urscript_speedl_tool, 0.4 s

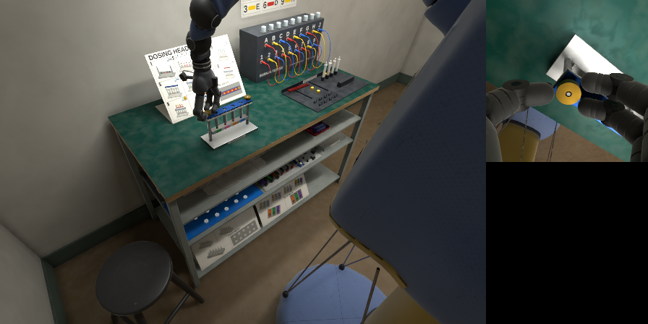R -135 533 827, 0 100 0, 32 -1 95, 26, tips 0 -25 158, 15 23 160, -15 23 160. Base. Camera 1474, 0 68 73, 100 1 0

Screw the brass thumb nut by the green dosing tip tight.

speedl(in_tool([-0.002, 0.003, -0.001, 0.00, -0.02, -1.76]), a=5)
rq_move(212)
set_thumb([0.000, 0.000, 0.000])
set_index([0.000, 0.000, 0.000])
set_middle([0.000, 0.000, 0.000])
set_base([0.000, 0.000, 0.000])
